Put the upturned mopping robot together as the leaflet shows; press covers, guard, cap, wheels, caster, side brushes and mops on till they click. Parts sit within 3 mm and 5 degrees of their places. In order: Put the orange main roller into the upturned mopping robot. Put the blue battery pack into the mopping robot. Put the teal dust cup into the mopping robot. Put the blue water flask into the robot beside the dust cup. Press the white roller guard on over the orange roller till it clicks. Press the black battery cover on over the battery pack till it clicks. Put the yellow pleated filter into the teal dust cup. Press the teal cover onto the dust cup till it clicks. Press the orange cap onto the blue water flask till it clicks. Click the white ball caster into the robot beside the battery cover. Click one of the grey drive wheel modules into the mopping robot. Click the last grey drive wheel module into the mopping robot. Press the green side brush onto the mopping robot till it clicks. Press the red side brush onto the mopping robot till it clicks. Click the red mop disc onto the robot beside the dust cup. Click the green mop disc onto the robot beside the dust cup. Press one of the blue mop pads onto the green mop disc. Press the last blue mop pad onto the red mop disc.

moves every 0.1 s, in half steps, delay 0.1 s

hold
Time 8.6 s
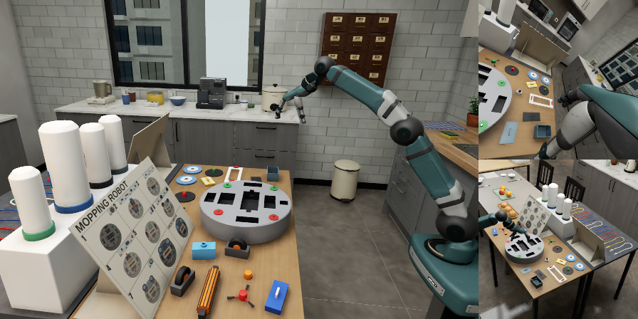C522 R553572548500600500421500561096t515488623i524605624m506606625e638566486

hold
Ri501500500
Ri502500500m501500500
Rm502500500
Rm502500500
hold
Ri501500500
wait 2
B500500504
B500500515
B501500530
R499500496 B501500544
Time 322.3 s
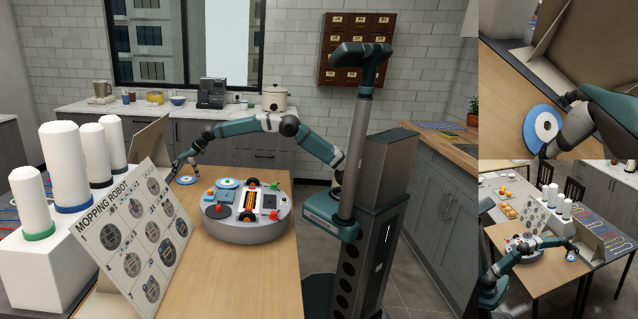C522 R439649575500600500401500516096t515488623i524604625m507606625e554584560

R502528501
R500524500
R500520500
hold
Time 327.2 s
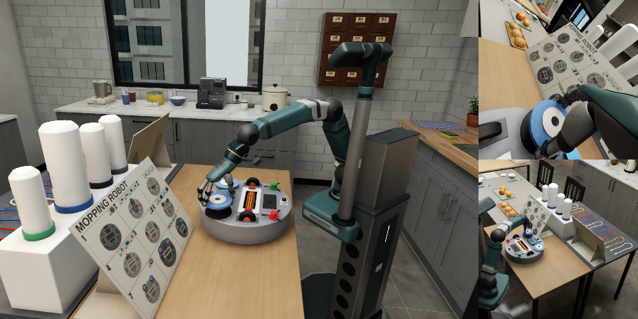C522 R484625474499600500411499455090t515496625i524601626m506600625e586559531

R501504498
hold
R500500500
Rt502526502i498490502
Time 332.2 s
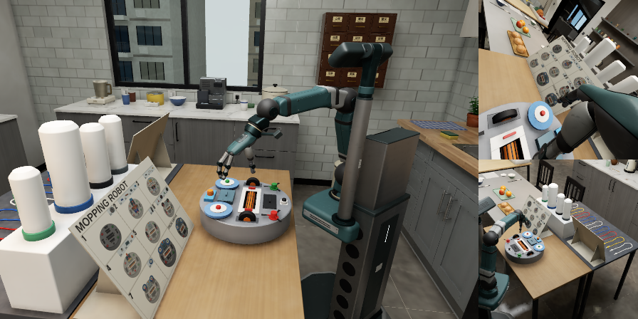C522 R502605484499600499410499456096t516489623i524604625m506606625e604552540

R538498518503498499500
R518502509
hold
R500500500
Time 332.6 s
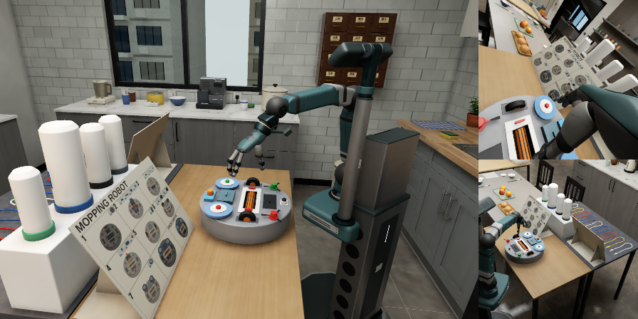C522 R508604487499600500411499455096t516489623i524604625m506606625e612550544

hold
hold
hold
hold
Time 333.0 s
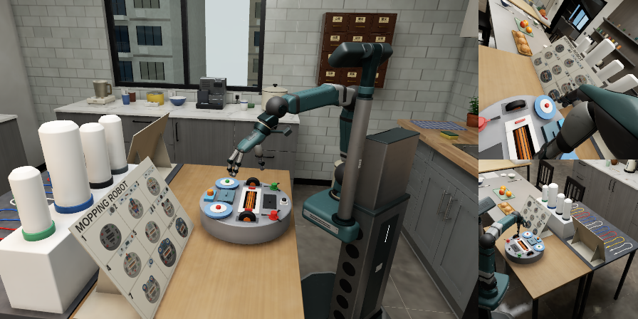C522 R508604487500600500411500455096t516489623i524604625m506606625e612550544

hold
hold
hold
hold
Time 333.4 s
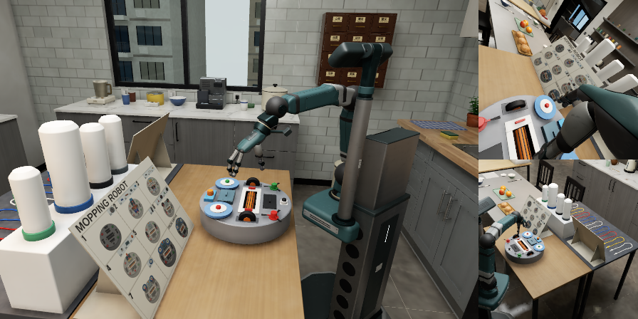C522 R508604487500600500411500455096t516489623i524604625m506606625e612550544

done
